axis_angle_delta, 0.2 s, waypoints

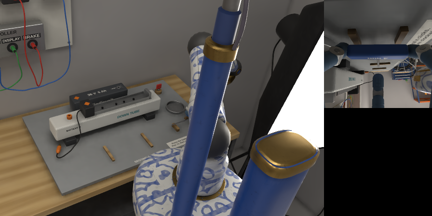R 412 -229 882, -8 71 -70, -86 31 41, 69, tips 0 -53 146, 43 27 146, -21 12 143. Base. Camera -475 548 1797, 65 -46 -61, -50 -86 11

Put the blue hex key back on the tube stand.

position: 0.0 0.0 -0.6; rotation: -0.93 -0.34 -0.16 0.3; gripper: 5.3; thumb: 0.0 1.7 -0.2; index: -1.4 -2.1 -0.4; middle: 0.1 -0.1 0.0
base: 0.0 0.0 0.0
